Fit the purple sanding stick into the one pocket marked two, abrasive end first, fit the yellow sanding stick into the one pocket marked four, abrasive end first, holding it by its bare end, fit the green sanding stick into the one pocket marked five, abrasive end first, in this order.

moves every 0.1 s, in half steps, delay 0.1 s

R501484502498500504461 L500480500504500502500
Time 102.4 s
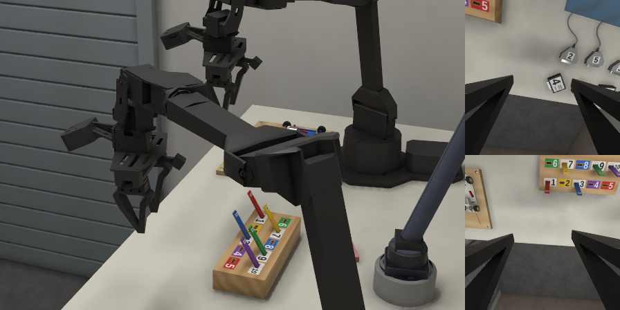C525 R497623568501600501483501401066 L469638497501600499483499401066

R502490489
R501502472496502505500
R504514448498504507500
R505526426498506507500
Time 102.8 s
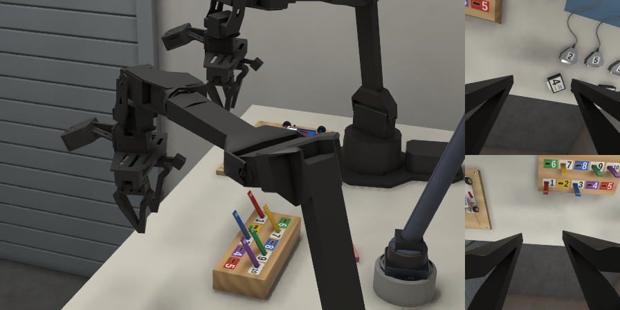C525 R498624567500600501482501402041 L469638497501600499483499401066

R511534410498506507500
R514540398498506507500
R516542391496506508500
R517544388496506508500
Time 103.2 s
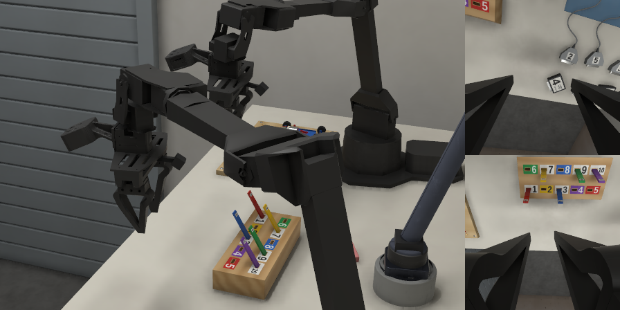C525 R500631554498600501478501402027 L469638497501600499483499401066

R518542387496506508500
R518542387496506508500
R519542391496506508500
R518540403498506507500
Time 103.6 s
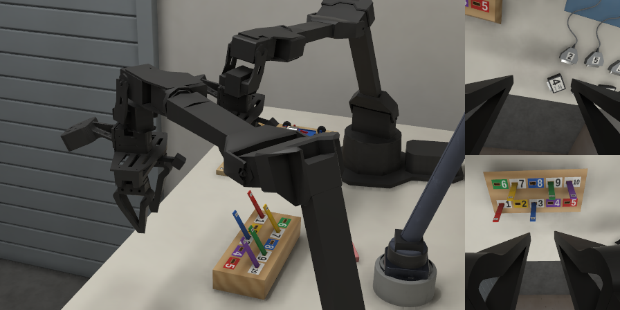C525 R503640535495600501474499404027 L469638497501600499483499401066

R513540421498504507500
R509538438
R504534455
R501526467
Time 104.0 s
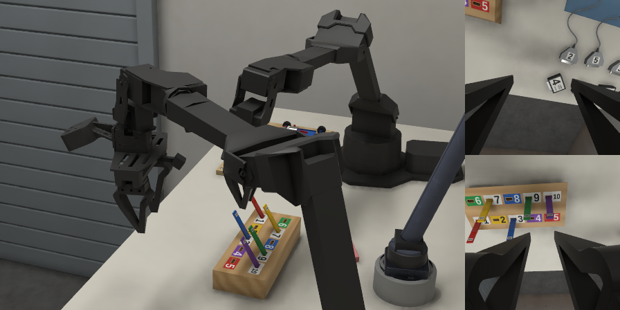C525 R505647526494600501472500404027 L469638497501600499483499401066

R498516477
hold
hold
hold
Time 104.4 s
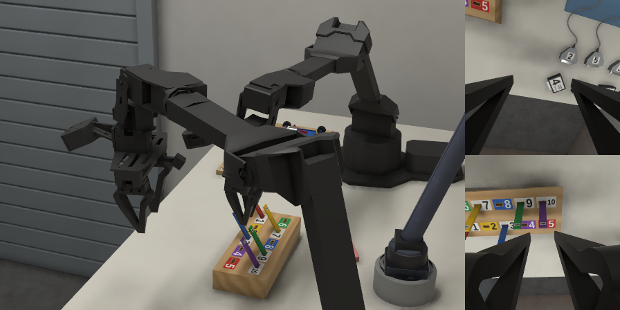C525 R505652523494600502472500404027 L469638497501600499483499401066

R498486494495502504500
R498486497494502505500
R497490500492502506500
R497502502492502506500
R494510502
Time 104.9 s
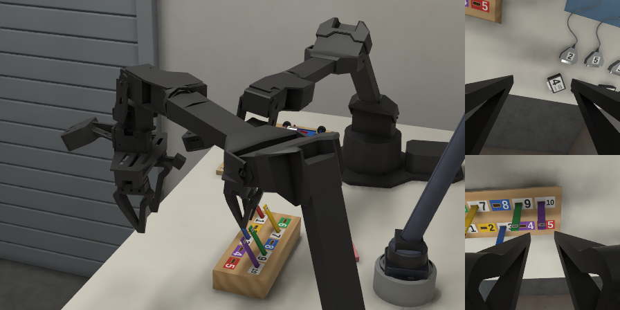C525 R505654523494600501471499404027 L469638497501600499483499401066

R491520502494502505500
R491530502495502504500
R491522502497502502500
R492514503
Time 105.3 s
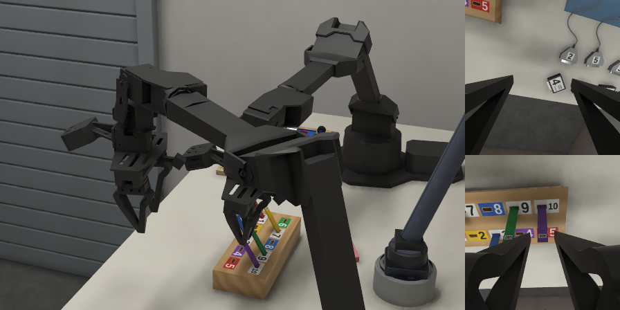C525 R505662523494600501471499404027 L469638497501600499483499401066

hold
hold
hold
hold
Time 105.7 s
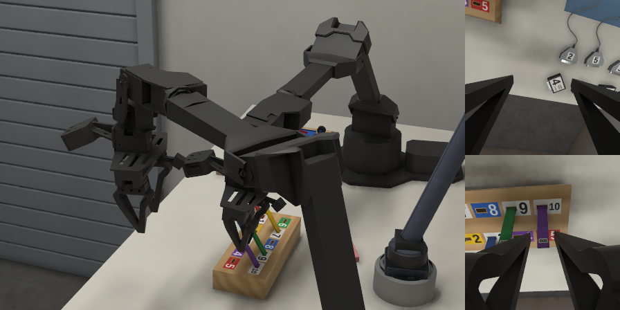C525 R504665523494600501471499404027 L469638497501600499483499401066

R494492499498502501473
hold
hold
R496490498
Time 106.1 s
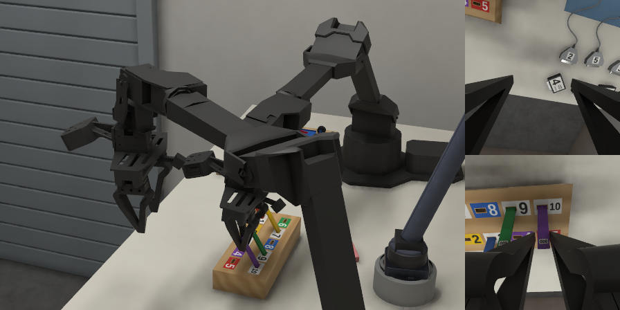C525 R504665524494600501471499404012 L469638497501600499483499401066

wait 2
R496488498
R490478497497500502500
R486466498
R479454498495500504500
R474444502
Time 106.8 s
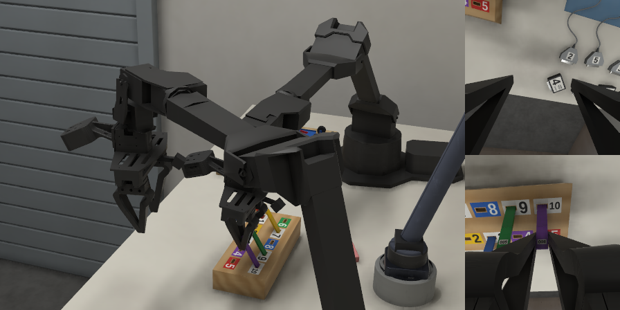C525 R504665524494600501471499404011 L469638497501600499483499401066

R471436504
R467432509497498502500
R465436513
R464444519
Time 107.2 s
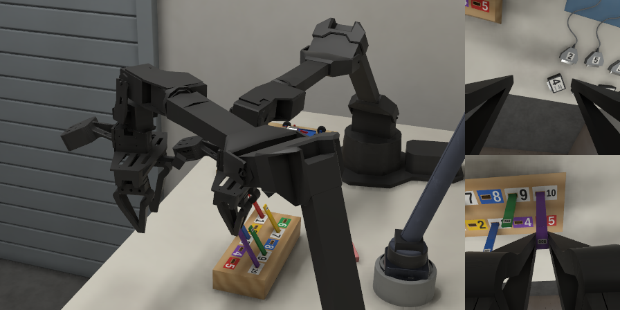C525 R501658524493600501471499404011 L469638497501600499483499401066

R467446537495500504500
R473446555494500505500
R491448579495498506500
R510438592495496506500
